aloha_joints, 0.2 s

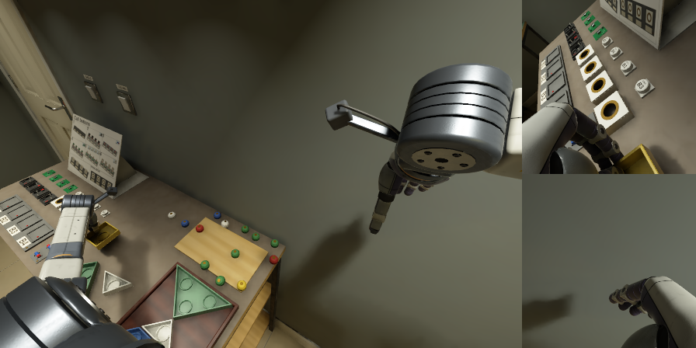R joints 115 20 -91 114 -102 93 -82, 469 5 467, 0 0 -100, 100 -9 0, 96, tips 15 -12 123, 21 106 124, 4 106 125, -13 107 122, -28 104 102. L joints -1 44 46 53 7 -57 39, 269 846 66, 0 1 -100, -4 -100 -1, 0, tips 16 -41 123, 24 -53 125, 7 -52 125, -10 -40 60, -21 -39 54. Torso joints 827. Base. Camera 124 45 751, 67 40 -62, 51 -86 0
[-0.018, 0.762, 0.803, 0.932, 0.126, -0.988, 0.673, 0.00, 0.016, -0.041, 0.123, 0.024, -0.053, 0.125, 0.007, -0.052, 0.125, -0.010, -0.040, 0.060, -0.021, -0.039, 0.054, 2.012, 0.347, -1.581, 1.990, -1.772, 1.628, -1.428, 1.00, 0.015, -0.012, 0.123, 0.021, 0.106, 0.124, 0.004, 0.106, 0.125, -0.013, 0.107, 0.122, -0.028, 0.104, 0.102, 0.827, 0.000, 0.000, 0.000]

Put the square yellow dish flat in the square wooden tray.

[-0.198, 0.679, 0.847, 1.200, 0.269, -1.034, 0.557, 0.00, 0.021, -0.080, 0.099, 0.019, -0.033, 0.114, 0.004, -0.032, 0.112, -0.010, -0.041, 0.057, -0.021, -0.040, 0.052, 2.012, 0.349, -1.580, 1.992, -1.771, 1.628, -1.427, 1.00, 0.015, -0.012, 0.123, 0.021, 0.106, 0.124, 0.004, 0.106, 0.125, -0.013, 0.107, 0.122, -0.028, 0.104, 0.102, 0.827, 0.000, 0.000, 0.000]
